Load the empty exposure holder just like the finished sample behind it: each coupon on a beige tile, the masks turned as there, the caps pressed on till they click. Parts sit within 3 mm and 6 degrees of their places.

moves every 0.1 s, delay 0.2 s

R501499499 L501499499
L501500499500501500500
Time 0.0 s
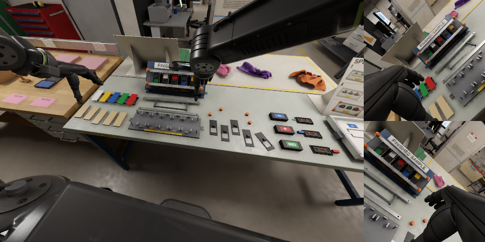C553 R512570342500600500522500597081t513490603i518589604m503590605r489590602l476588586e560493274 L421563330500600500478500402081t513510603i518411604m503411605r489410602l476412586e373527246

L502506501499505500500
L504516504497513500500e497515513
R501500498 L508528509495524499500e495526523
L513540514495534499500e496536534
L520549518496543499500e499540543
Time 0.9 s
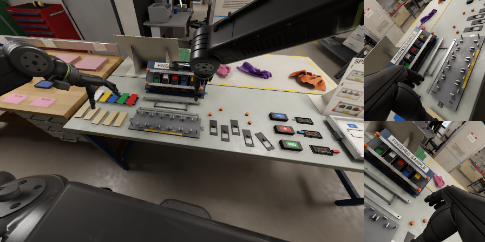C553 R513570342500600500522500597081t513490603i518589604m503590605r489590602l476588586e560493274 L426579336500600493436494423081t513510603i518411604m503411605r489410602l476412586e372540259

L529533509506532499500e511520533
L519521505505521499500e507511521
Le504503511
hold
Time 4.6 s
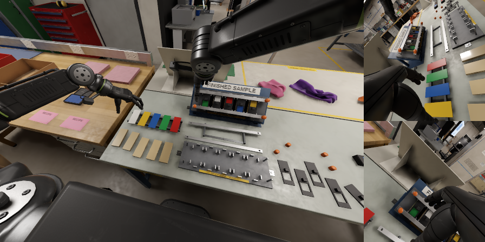C553 R513570341500600500522500597081t513490603i518589604m503590605r489590602l476588586e562492272 L440597341500600500405500470081t513511603i520411604m505411605r492466555l482467550e378551274

hold
hold
hold
hold
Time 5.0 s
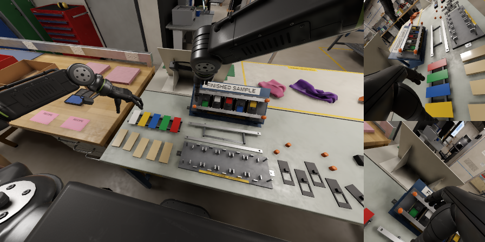C553 R512570342500600500522500597081t513490603i518589604m503590605r489590602l476588586e559493274 L439596342500600500405500470081t513511603i520411604m505411605r492466555l482467550e376551275

R501499499
hold
hold
hold
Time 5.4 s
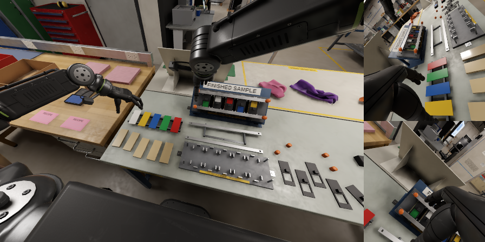C553 R513570342500600500522500597081t513490603i518589604m503590605r489590602l476588586e560493273 L439596342500600500405500470081t513511603i520411604m505411605r492466555l482467550e377551275

hold
L500504495500503500500t500498501i500505501m500502500
L499509489500507500500t500493501i500510501m500508500
L498518480500514500500t500489501i500514501m500512500
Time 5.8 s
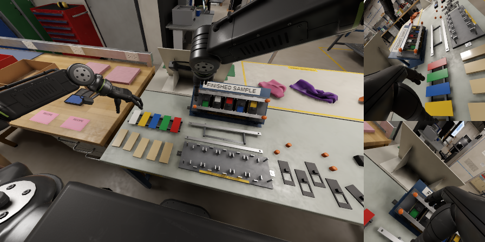C553 R512570342500600500522500597081t513490603i518589604m503590605r489590602l476588586e560493274 L439596342500600500405500470081t513511603i520411604m505411605r492466555l482467550e377551275

L496527472500521500500t500488501i500512500m500512500
L494536465500527500500t500488500i500504500m500512500
L493541460500530500500t500495500i500504500m500505500
L494543460500530500500t500496500m500505500
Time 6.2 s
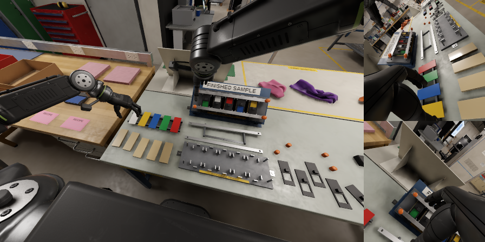C553 R512570342500600500522500597081t513490603i518589604m503590605r489590602l476588586e560493274 L438604334500600500401500490058t513497605i520427605m505425605r492466555l482467550e375551273

L495541463500527500500t500497500i500502500m500501500
L496535472500521500500t500492500i500503500m500504500r500500498l500500499
L497528481500514500500t499500500i501500500m500501500r499500500l501500500
L499518489500508500500t500495500i500504500m500504500r500500499l500500499
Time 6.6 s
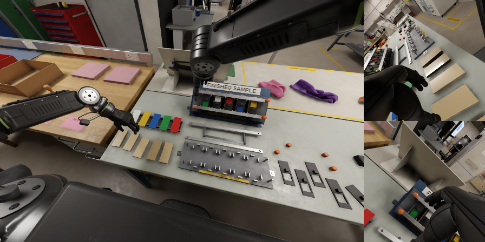C553 R512570342500600500522500597081t513490603i518589604m503590605r489590602l476588586e560493274 L436618323500600501402500520049t513491605i520429606m505429605r492466555l482467550e375552271

L500509494t500502500i500500499m500499500r500500501l500500501
Li500499500m500499500
Li500498500
hold
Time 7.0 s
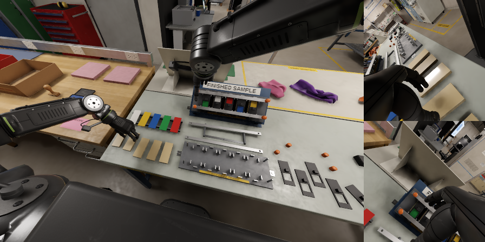C553 R512570342500600500522500597081t513490603i518589604m503590605r489590602l476588586e560493274 L436622321500600500404500527047t513490605i520431605m505430605r492466555l482467550e375553272

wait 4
L501498498
hold
hold
hold
L501508501
L500517502499499501500
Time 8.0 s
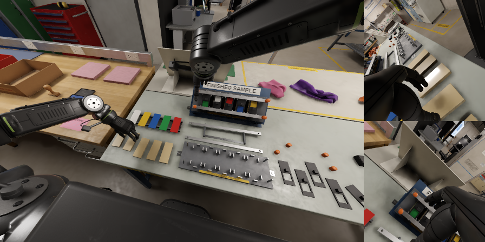C553 R512570342500600500522500597081t513490603i518589604m503590605r489590602l476588586e560493274 L436622320500600500404500527049t513491605i520429605m505430605r492466555l482467551e375553272

L500523502
L500523501
L500519500
L500514499
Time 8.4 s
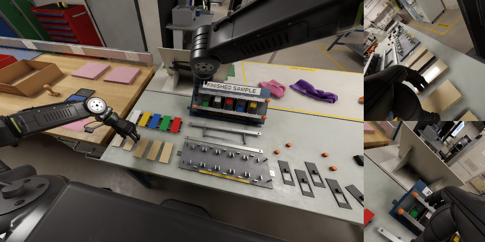C553 R512570342500600500522500597081t513490603i518589604m503590605r489590602l476588586e560493274 L435628321500600499403500526049t513491605i520429605m505430605r492466555l482467551e376556274

hold
hold
hold
L500503499
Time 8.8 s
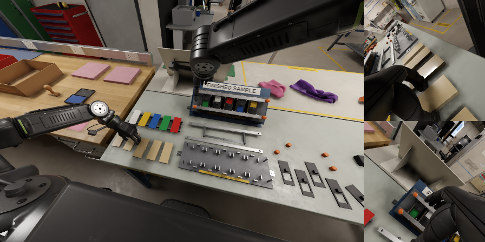C553 R512570342500600500522500597081t513490603i518589604m503590605r489590602l476588586e560493274 L435631322500600500403500526049t512492605i520430605m505430605r492466555l482467551e377557275

hold
Lm500499501
Lt500497500i500503500m500502501
L501501500t500495500i500505500m500505500
L501499500
L500498500i500505500
Lt500495500i500505500m500505500
Lt500496500i500505500m500505500
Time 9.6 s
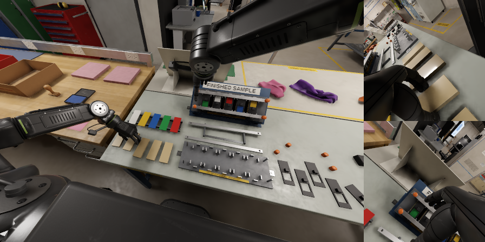C553 R512570342500600500522500597081t513490603i518589604m503590605r489590602l476588586e559493274 L435631322500600499403500526043t513489605i520434605m505434605r492466555l482467551e377557275

Lt500496500i500505500
Li500501500m500501500l500500499
Lt501490498i500503499m500502499r500500498l501500498
L501499499t501484497i499505498m500505498
L501497499i499507499m500506498r500500497l501500498
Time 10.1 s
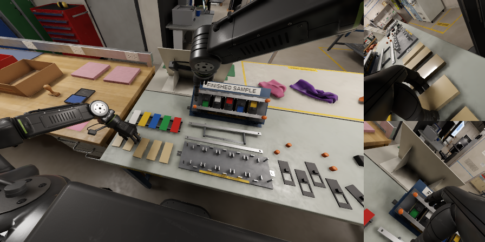C553 R512570342500600500522500597081t513490603i518589604m503590605r489590602l476588586e560493274 L435631322499600499403500526037t513487605i520437606m505437605r492466555l482467550e377557274

L502489499t501485497i499509499m500509498l501500498
L505479498r500500498
L519467494500500499500r500500498l500500498
L536460490500499497500m499508498r500500498l500500498
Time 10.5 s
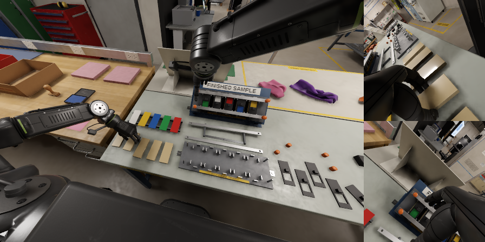C553 R512570342500600500522500597081t513490603i518589604m503590605r489590602l476588586e560493274 L436629322500600499403500526035t513485604i520437605m506437605r492466552l483467547e377556274

L557463485500499496500
L573472481500499495500r500500498l500500498
L583483478500499494500e518518531
L587491477499499494500e524521539
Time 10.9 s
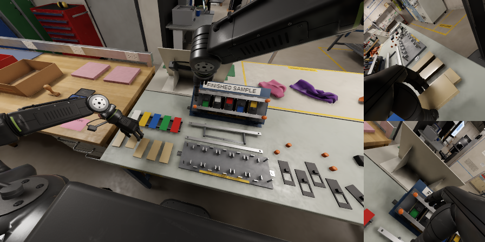C553 R513570342500600500522500597081t513490603i518589604m503590605r489590602l476588586e560493274 L447618319502600500403502525035t513486604i520438605m505438605r492467550l482467545e377556276

L589495476499499493500m500507498r500499498l500499499
L589497476499499493500
L590498475500498493500
L589499475500498493500
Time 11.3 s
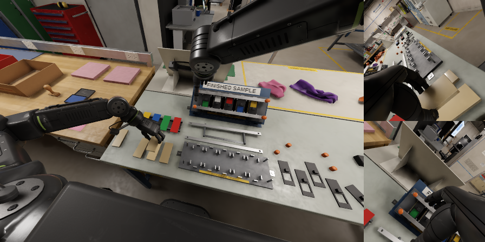C553 R512570342500600500522500597081t513490603i518589604m503590605r489590602l476588586e560493274 L471615313507600499403507524035t513486604i520438605m505438605r492466549l482467544e383561285

L586502476500498494500
L578506478500499494500t500485497r499499499l500499499
L559513483500499495500
L539518488
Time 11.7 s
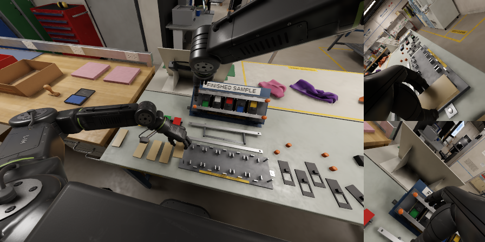C553 R512570342500600500522500597081t513490603i518589604m503590605r489590602l476588586e559493274 L502616306514599499403513522035t513486604i520438605m505438605r492466548l482466543e403574303

L520516493
L509510496
hold
hold
